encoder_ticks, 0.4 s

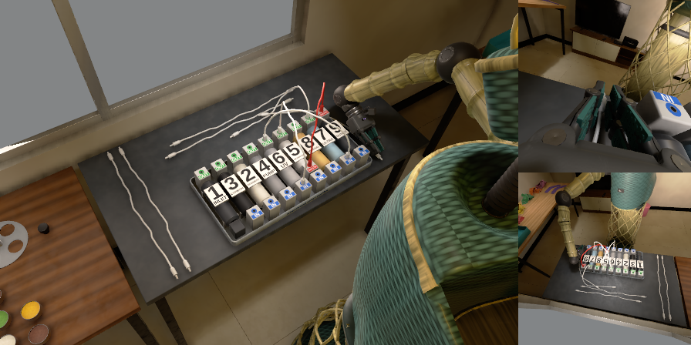R joints 85 11 34 61 -42 -104 11, 655 -199 47, -86 -32 -40, -35 94 0, 13. Torso joints 823. Base. Camera -213 464 1295, 56 -14 -82, -22 -98 2
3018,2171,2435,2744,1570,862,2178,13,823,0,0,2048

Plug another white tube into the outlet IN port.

3101,2235,2436,2835,1461,958,2125,0,826,0,0,2048
